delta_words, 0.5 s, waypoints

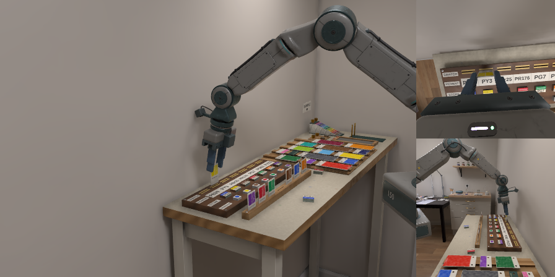R 10 425 1302, -16 98 12, 58 0 82, 39. Base. Camera 491, -1 25 97, 100 2 0

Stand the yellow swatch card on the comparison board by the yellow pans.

R right 2 down 2 away 1 tipleft 1 close 4 B500500500
